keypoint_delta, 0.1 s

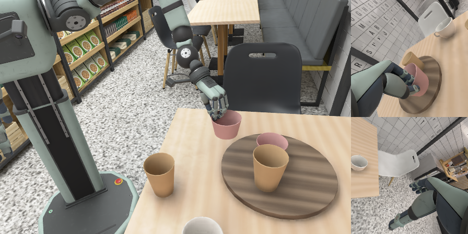R -282 205 287, 0 100 0, 46 0 -89, 81, tips 13 -10 103, 18 89 104, 3 90 105, -11 90 102. L 79 420 591, 14 97 -21, -56 25 79, 2, tips 13 -27 105, 18 -41 105, 4 -41 105, -11 -39 103. Camera 1313, -6 57 82, 100 10 0

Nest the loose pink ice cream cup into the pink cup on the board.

R499500499501500501501500501 L548493487504500498500502506t500494499i500502499m500500500r500501499
